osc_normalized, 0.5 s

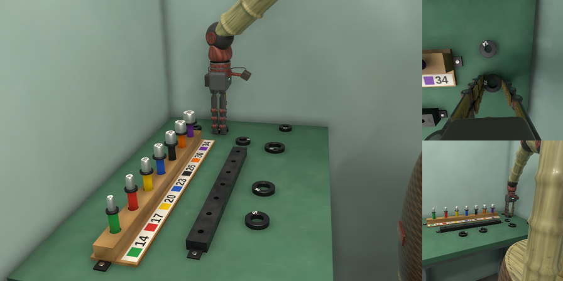R 691 -327 821, 0 0 -100, 0 -100 0, 45. Camera 419 789 1268, 24 -88 -40, -97 -25 -3

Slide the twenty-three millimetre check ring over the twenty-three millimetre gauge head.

[0.024, 0.156, 0.481, -0.003, -0.011, 0.000, 0.40]
